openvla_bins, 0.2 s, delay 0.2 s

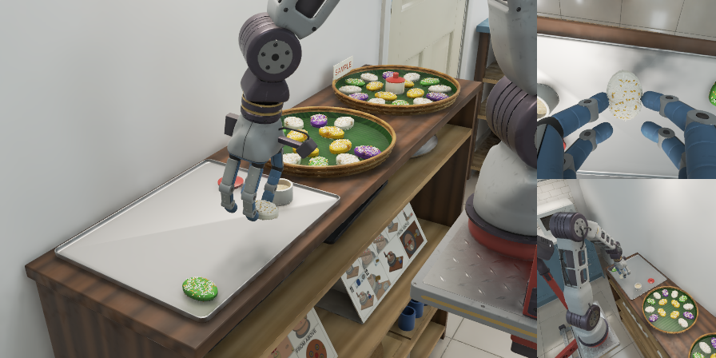R -29 34 950, -12 85 52, -43 43 -80, 32, tips 18 -24 146, 18 24 147, -18 24 146, -18 -24 146. Camera 544, -3 -89 -46

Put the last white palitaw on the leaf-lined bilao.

149 112 156 129 120 123 59 128 128 128 128 128 128 128 128 128 128 128 128
